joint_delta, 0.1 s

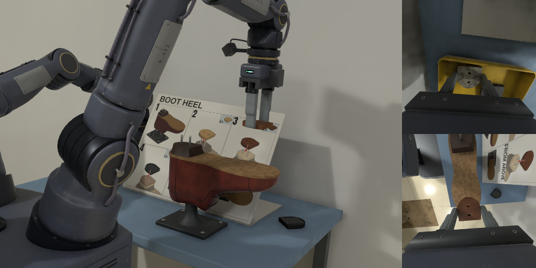R joints 14 6 7 93 -21 79 -92, 404 -343 283, 0 0 -100, 100 -3 0, 55. L joints 2 74 8 36 -29 72 -82, 680 190 18, 0 0 -100, -100 3 0, 55. Torso joints 440. Base. Camera -563 -766 470, 85 49 -21, 51 -86 6

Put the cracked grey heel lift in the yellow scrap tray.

R500500500500500500500486 L500500500500500500500512 B500500500
